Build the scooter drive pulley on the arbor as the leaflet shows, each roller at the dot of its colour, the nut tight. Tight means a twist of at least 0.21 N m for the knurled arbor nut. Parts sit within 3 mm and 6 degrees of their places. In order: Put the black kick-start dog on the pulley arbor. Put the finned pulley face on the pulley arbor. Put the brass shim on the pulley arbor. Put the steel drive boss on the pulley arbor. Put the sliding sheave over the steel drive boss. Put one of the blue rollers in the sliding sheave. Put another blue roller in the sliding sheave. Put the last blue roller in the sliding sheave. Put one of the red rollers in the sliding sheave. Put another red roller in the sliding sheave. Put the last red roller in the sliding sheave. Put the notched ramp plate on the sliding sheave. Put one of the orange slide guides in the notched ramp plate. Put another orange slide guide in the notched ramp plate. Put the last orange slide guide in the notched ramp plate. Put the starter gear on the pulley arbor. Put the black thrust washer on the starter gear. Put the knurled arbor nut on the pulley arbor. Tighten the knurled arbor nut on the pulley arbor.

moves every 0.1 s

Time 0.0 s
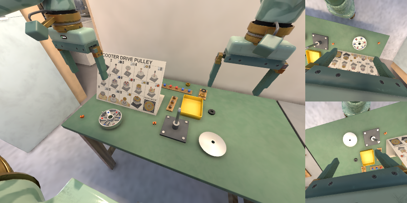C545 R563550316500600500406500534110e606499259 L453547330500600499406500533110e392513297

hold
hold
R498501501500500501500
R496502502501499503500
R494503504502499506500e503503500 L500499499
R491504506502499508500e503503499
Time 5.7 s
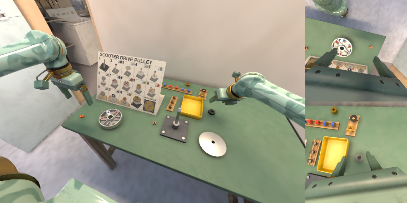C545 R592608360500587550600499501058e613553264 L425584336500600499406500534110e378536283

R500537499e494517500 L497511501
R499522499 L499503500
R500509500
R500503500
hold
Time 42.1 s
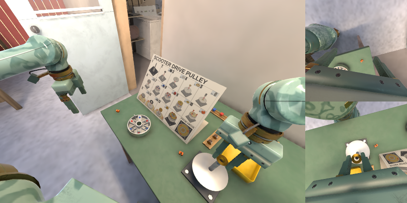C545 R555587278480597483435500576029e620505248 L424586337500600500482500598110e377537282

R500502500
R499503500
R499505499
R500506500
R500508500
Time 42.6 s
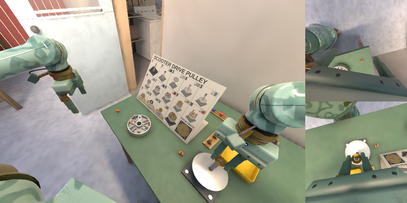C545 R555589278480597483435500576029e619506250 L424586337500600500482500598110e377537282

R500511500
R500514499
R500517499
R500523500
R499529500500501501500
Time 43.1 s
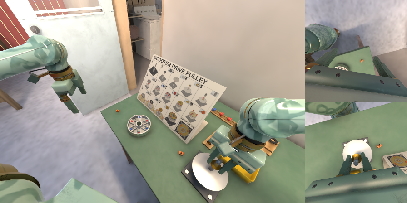C545 R555600278480597483435500576029e619511253 L424586337500600500482500598110e377537282

R499526500
R499520500
R499513500
R499507500
R499503500
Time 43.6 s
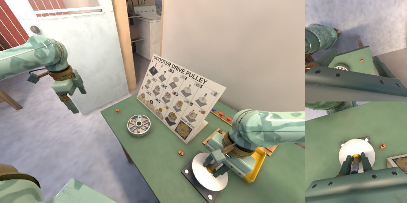C545 R555609278480596483436500577029e619518257 L424586337500600500482500598110e377537282

hold
hold
R499500500500500500517 L510497501
R499498500 L522494502
R500491500 L540491503
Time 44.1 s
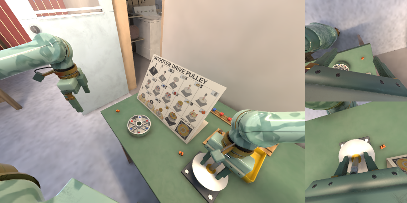C545 R555608278480596483436500577046e619518257 L431584338500600500482500598110e379536285

R501481499 L557487505
R501465499 L566485505
R502452499500499500500 L567484505
R506451498500497500500 L568484505e547480541
R513458496499493500500 L568484505
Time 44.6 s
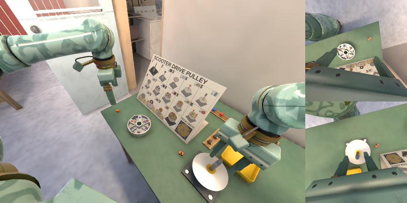C545 R557587278480597483434500575046e621507249 L467577341499600500482500598110e399528309

R529471492497484499500 L565486505
R544485488496476499500 L557490505
R556494485496470500500 L539500503
R563498483496466500500 L520508501
R565500483495464499500 L507507501
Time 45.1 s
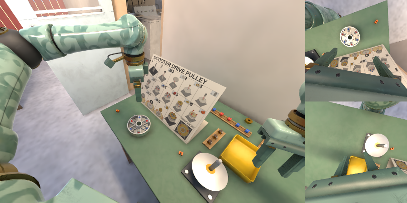C545 R584581271491595470406502533046e630509233 L488576343499600500482500598110e420524320

R565500484495465498500 L501502500
R567500484495464498500 L499500500
R567500484495464499500
R566500484495465499500
R566500485495465498500
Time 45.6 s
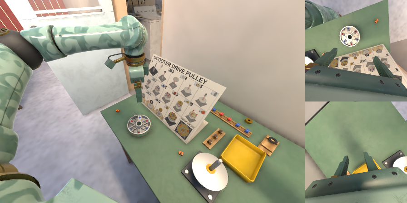C545 R619581263513593464405501467046e637518217 L488576343500600500482500598110e420524320

R561502487495467498500
R552505489496472498500
R535509492497482498500
R517511496499491499500
R506508499500496499500
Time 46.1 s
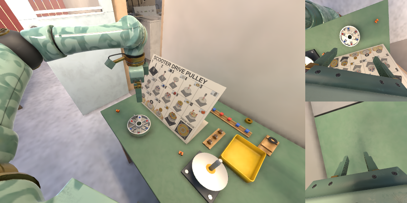C545 R639585259526591467423499436046e639527207 L488576343500600500482500598110e420524320

hold
hold
hold
hold
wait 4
B499502498
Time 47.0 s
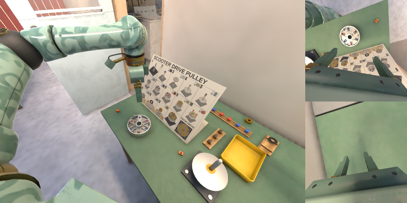C545 R639586259527591468423500436046e639528207 L488576343500600500482500598110e420524320

B498505495
L498499499 B496507492
B495509489
B494512485
B493514483
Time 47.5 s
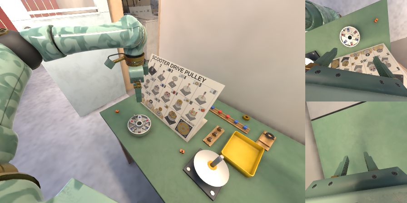C545 R639586259527591468423500436046e640528208 L488576343499600500482500598110e420524320

B491517480
B490519477
B489521474
B488524472
L500500500 B487526470
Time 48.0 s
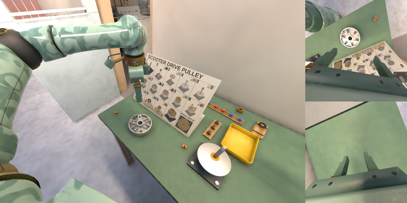C545 R639586259527591468423500436046e641528208 L488576343499600500482500598110e420524319

B486528467
B485530464
B484532462
B483534460
B482536457
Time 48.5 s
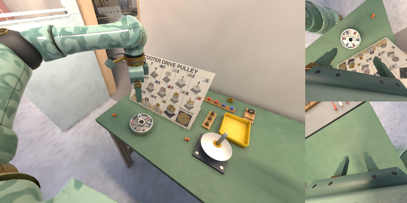C545 R639586259527591468423500436046e641528209 L488576343499600500482500598110e420524319

B482537456
B481540453
B480542451
B479542450
B478544448
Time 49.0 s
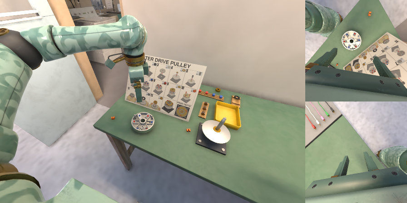C545 R639586259527591468423500436046e642528210 L488576343500600500482500598110e420524319

B478546447
B478547444
B478547444
B477549443
B476550442
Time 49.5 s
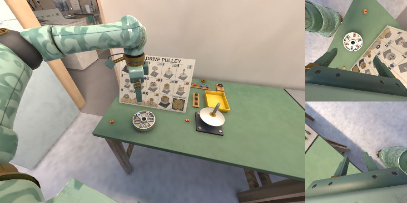C545 R639586259527591468423500436046e642528210 L488576343499600500482500598110e420524319

B476550441
B475552439
B475552440
B475553438
B476552438
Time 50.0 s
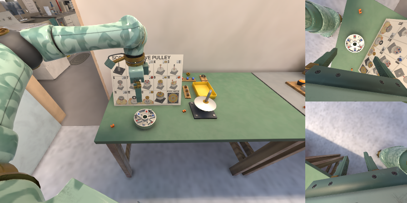C545 R639586259527591468423500436046e643528211 L488576343499600500482500598110e420524319

B475554437
B475553438
B475554437
B475552439
B475553437
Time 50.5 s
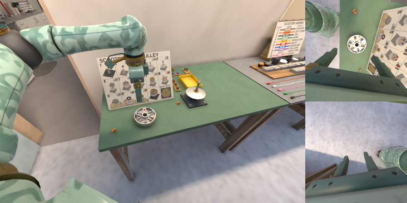C545 R639586259527591468423500436046e642528210 L488576343499600500482500598110e420524319

B476553438
B475552439
B475551440
B476552440
B477550441
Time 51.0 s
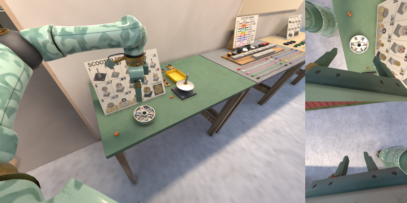C545 R639586259527591468423500436046e642528210 L488576343500600500482500598110e421524319

B477548443
B476549443
B478547445
B478546446
B478544448
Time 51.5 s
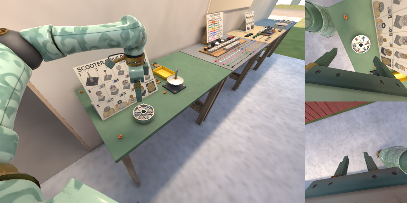C545 R639586259527591468423500436046e642528210 L488576343500600500482500598110e420524319

B479543449
B480542451
B481540452
B482538454
B482536458
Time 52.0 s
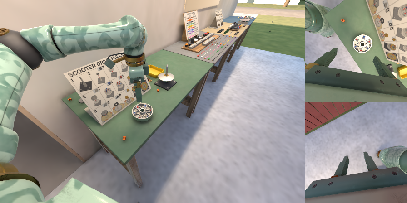C545 R639586259527591468423500436046e642528209 L488576343500600500482500598110e420524319

B482535459
B484532462
B485530465
B486528467
B487526469
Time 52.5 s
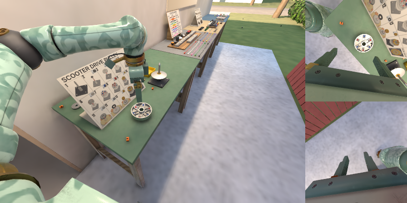C545 R639586259527591468423500436046e641528208 L488576343500600500482500598110e420524319

B488524471
B489522474
B490520477
B491517480
B493514483
